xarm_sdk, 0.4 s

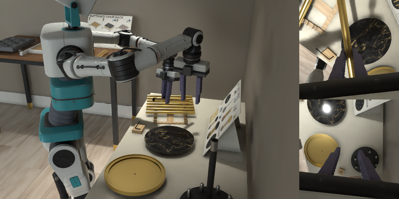R 498 -356 386, 6 8 -99, 75 -67 -1, 50. L 514 46 194, -12 -15 -98, 51 -86 7, 19. Base. Camera 62 -1467 930, 21 88 -42, 97 -23 0
right.set_servo_cartesian([498.1, -355.9, 385.5, -179.3, -5.9, 48.1])
right.set_gripper_position(334)
left.set_servo_cartesian([513.9, 45.6, 194.0, 176.0, 10.1, 29.9])
left.set_gripper_position(128)
base.move(0.0, 0.0, 0.0)

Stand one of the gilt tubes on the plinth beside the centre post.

right.set_servo_cartesian([489.1, -245.4, 401.2, -179.6, -7.9, 62.3])
left.set_servo_cartesian([499.7, -58.6, 227.7, 165.6, 26.1, 43.4])
left.set_gripper_position(1)
